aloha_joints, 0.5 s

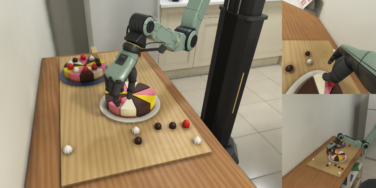R joints -34 27 93 0 -83 -1, 609 388 108, 1 0 -100, 81 58 0, 24, tips 20 26 149, 19 86 150, 8 51 87, -14 48 79. Torso joints 692. Base. Camera 753 1066 579, -25 -80 -55, -96 29 1
[-0.601, 0.469, 1.622, 0.006, -1.443, -0.020, 0.20, 0.020, 0.026, 0.149, 0.019, 0.086, 0.150, 0.008, 0.051, 0.087, -0.014, 0.048, 0.079, 0.692, 0.000, 0.000, 0.000]

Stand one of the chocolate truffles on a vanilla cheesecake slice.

[-0.705, 0.608, 1.275, 0.152, -1.256, -0.243, 0.21, 0.020, 0.026, 0.149, 0.019, 0.086, 0.150, 0.007, 0.052, 0.089, -0.014, 0.048, 0.080, 0.692, 0.000, 0.000, 0.000]
